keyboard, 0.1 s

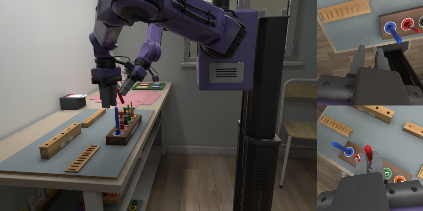R -155 195 942, -58 75 -33, -50 0 86, 11. L -174 198 764, 0 100 0, 51 0 86, 24. Base. Camera 1183, -1 26 96, 100 3 0

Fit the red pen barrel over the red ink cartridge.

R> d3 f3 s11 k1 q1 j2 x11
